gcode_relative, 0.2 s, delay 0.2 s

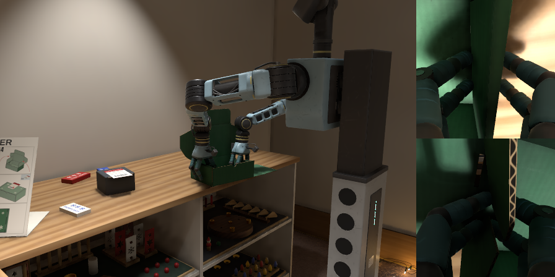R 469 -89 775, 0 12 -99, -4 99 12, 0, tips 18 1 127, 19 15 130, -19 7 127, -19 -10 127. L 506 117 791, 0 0 -100, 16 99 0, 26, tips 18 21 131, 19 -21 131, -19 -22 131, -19 21 131. Base. Camera -527 1220 1230, 66 -73 -18, -74 -67 0

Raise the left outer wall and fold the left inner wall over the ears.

T2 G91 G1 X3.6 Y1.3 Z1.5 A-0.9 B-7.5 C-0.1 S0.0
T2 M100 (thumb) 0.0 -8.7 -5.4
T2 M100 (index) 0.0 11.4 -8.5
T2 M100 (middle) 0.0 11.9 -7.5
T2 M100 (ring) 0.0 -11.9 -8.5
